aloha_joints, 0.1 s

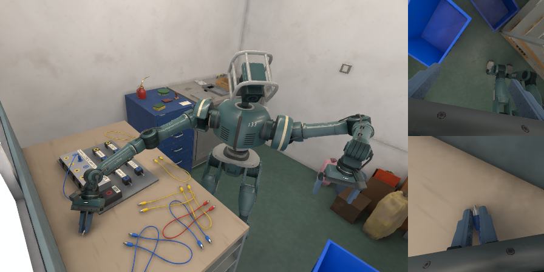R joints 75 38 -76 21 -70 48 -46, 706 -474 16, 63 17 -76, 27 -96 0, 12. L joints -11 116 23 103 117 -94 21, 380 413 242, 0 0 -100, 0 -100 0, 110. Torso joints 370. Base. Camera 1092 78 817, -83 -22 -52, -30 95 8
[-0.194, 2.025, 0.396, 1.792, 2.045, -1.634, 0.373, 1.00, 1.311, 0.660, -1.332, 0.369, -1.222, 0.844, -0.801, 0.11, 0.370, 0.000, 0.000, 0.000]

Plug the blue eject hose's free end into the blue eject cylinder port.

[-0.192, 2.023, 0.395, 1.792, 2.044, -1.635, 0.372, 1.00, 1.328, 0.710, -1.363, 0.462, -1.256, 0.847, -0.727, 0.29, 0.370, 0.000, 0.000, 0.000]
